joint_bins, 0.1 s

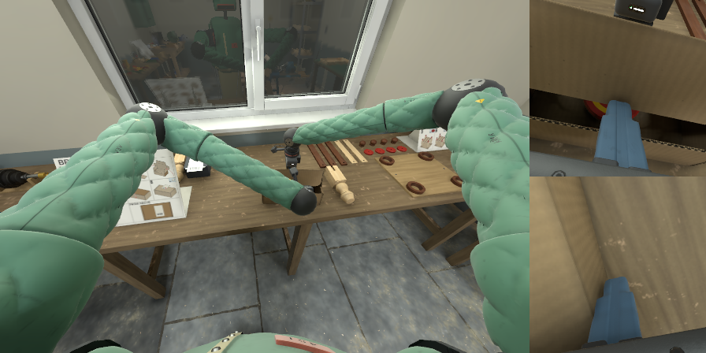R joints 98 29 -123 92 97 -61 -30, 826 -127 47, -1 0 -100, 100 -3 -1, 0. L joints 89 13 -115 120 24 -92 118, 661 -123 118, 82 -3 -57, -3 -100 0, 0. Torso joints 723. Base. Head 0 43. Camera 149 -3 667, 72 0 -69, 0 -100 0

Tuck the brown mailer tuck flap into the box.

129 127 125 128 129 130 128 0 128 127 127 128 126 127 129 0 129 128 128 128 128 128
